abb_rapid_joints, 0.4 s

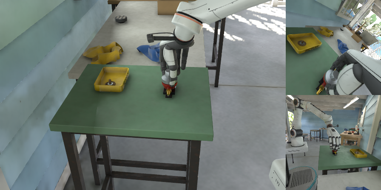R joints 46 8 111 -50 44 56, 414 -468 921, 1 1 -100, 6 -100 -1, 50, tips 22 31 176, 30 103 178, 5 101 178, -18 95 172, -39 99 155. Torso joints 416. Camera 602 472 1458, -8 -84 -54, -99 12 -4
MoveAbsJ [46.2,8.4,111.0,-50.2,43.9,55.8], vmax, fine, tool0;
g_MoveTo 50.2;
Set_thumb [22.2,30.8,176.4];
Set_index [30.2,103.1,178.3];
Set_middle [5.1,101.4,178.2];
Set_ring [-17.8,95.4,172.4];
Set_little [-39.1,98.8,155.5];
Set_torso [415.9];

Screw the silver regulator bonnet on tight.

MoveAbsJ [40.0,20.0,95.5,-62.9,80.7,80.3], vmax, fine, tool0;
g_MoveTo 35.4;
Set_thumb [24.1,44.7,173.6];
Set_index [29.7,92.1,176.3];
Set_middle [5.4,95.2,176.6];
Set_ring [-17.8,95.3,172.5];
Set_little [-39.0,98.6,155.5];
